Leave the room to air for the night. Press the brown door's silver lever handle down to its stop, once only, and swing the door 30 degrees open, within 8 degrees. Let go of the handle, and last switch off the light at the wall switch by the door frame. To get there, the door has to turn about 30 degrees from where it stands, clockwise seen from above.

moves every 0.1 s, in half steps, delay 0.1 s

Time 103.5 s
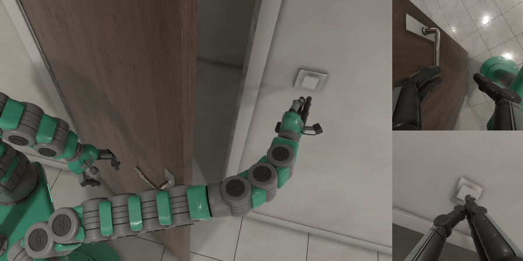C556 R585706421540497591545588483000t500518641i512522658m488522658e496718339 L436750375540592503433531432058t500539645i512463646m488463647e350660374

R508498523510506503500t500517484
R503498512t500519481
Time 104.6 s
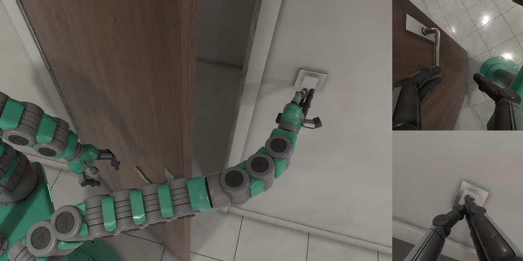C556 R586705426544494590543589485000t500518641i512521658m488521658e497720344 L436750375540592503433531432058t500539645i512463646m488463647e350660375

R511498533t500519482
R510494524t500515485
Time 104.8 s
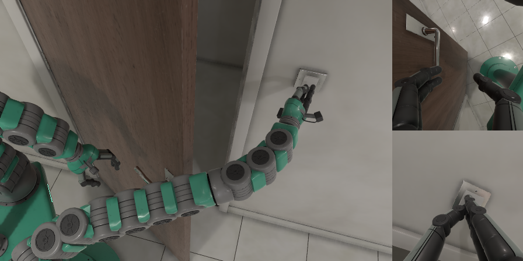C556 R588705431544497590542589482000t500518641i512521658m488521658e500721347 L436750375540592503433531432058t500539645i512463646m488463647e350660374

R506494519t500516485
R506500516t500517484
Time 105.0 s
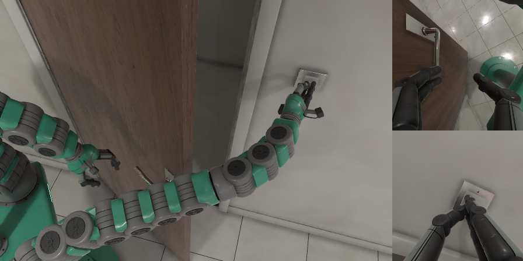C556 R589704434544497590542589482000t500517641i512521658m488521658e502723347 L436750375540592503433531432058t500539645i512463646m488463647e350660374

R505500514t500517485
R503500510t500517484
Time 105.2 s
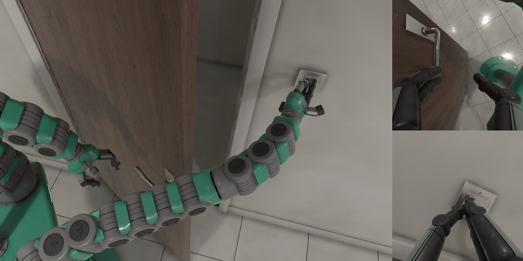C556 R590704435545497589542589482000t500517641i512521658m488520657e504724347 L436750375540592503433531432058t500539645i512463646m488463647e350660375

hold
R498500503501500498500t500517485m500493499
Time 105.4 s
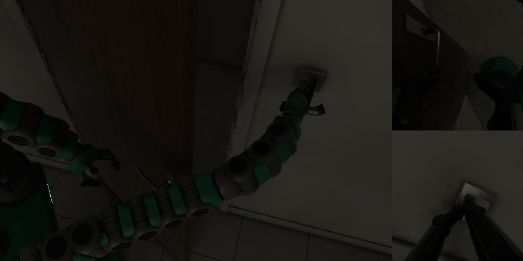C556 R590704435545497589541589482000t500517641i512521658m488521657e504725347 L436750375540592503433531432058t500539645i512463646m488463647e350660375

R494500498t500520482m500492499
R489500487t500518484m500491498
